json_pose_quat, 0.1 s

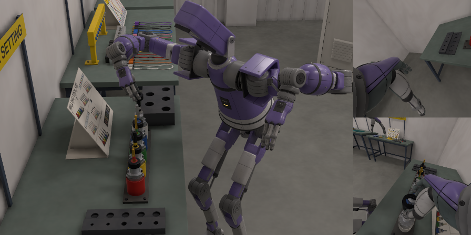R 326 -286 240, -31 26 -91, 71 70 -4, 43, tips 15 18 124, 24 76 126, 6 77 125, -10 43 55. L 335 429 322, 0 0 -100, -99 -17 0, 96, tips 15 12 123, 21 -106 124, 4 -106 125, -13 -107 122. Base. Camera 1569 1148 1217, -62 -60 -50, -69 73 -1
{"right": {"position": [0.326, -0.286, 0.240], "rotation": [0.198, -0.382, -0.901, -0.062], "gripper": 0.043, "thumb": [0.015, 0.018, 0.124], "index": [0.024, 0.076, 0.126], "middle": [0.006, 0.077, 0.125], "ring": [-0.010, 0.043, 0.055]}, "left": {"position": [0.335, 0.429, 0.322], "rotation": [0.001, -0.765, 0.644, -0.002], "gripper": 0.096, "thumb": [0.015, 0.012, 0.123], "index": [0.021, -0.106, 0.124], "middle": [0.004, -0.106, 0.125], "ring": [-0.013, -0.107, 0.122]}, "base": [0.000, 0.000, 0.000]}

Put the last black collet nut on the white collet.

{"right": {"position": [0.325, -0.286, 0.214], "rotation": [0.198, -0.381, -0.901, -0.063], "gripper": 0.028, "thumb": [0.018, 0.038, 0.120], "index": [0.023, 0.065, 0.124], "middle": [0.006, 0.066, 0.122]}}
